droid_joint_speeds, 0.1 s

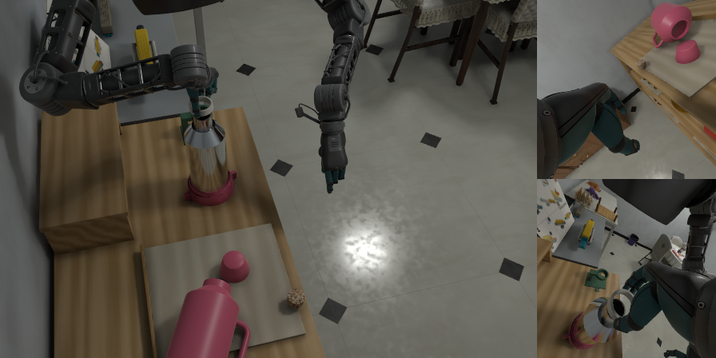R joints 53 38 -55 114 104 -101 -72, 350 -99 336, 0 -2 -100, -82 57 -1, 53, tips 15 12 125, 24 80 126, 6 79 125, -10 42 56. L joints 25 37 -46 98 27 -57 28, 550 169 127, 0 0 -100, -95 30 0, 38, tips 15 -10 124, 15 -83 125, 6 -44 74, -10 -41 66. Torso joints 486. Base. Camera 1382 -389 1263, -60 28 -75, 42 91 0

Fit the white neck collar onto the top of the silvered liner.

[-0.12, 0.01, -0.07, 0.00, -0.14, 0.09, -0.08, 0.61, 0.000, 0.000, 0.000, 0.000, 0.000, 0.000, 0.000, 0.000, 0.000, 0.000, 0.000, 0.000, -0.01, 0.01, 0.00, 0.01, 0.00, 0.00, 0.00, 0.61, 0.000, 0.000, 0.000, 0.000, 0.000, 0.000, 0.000, 0.000, 0.000, 0.000, 0.000, 0.000, -0.001, 0.000, 0.000, 0.00]
